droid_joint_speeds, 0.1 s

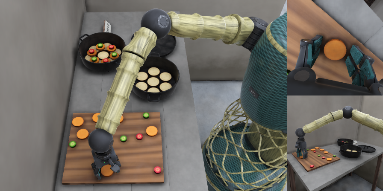R joints 113 7 44 70 -49 -63 135, 899 10 837, 0 -1 -100, 100 -4 0, 68. Torso joints 539. Base. Camera 993 575 1993, -26 -57 -78, -91 42 0

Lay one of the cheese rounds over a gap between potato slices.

[0.01, 0.00, -0.01, 0.01, 0.01, 0.01, 0.05, 0.55, 0.000, 0.000, 0.000, 0.00]
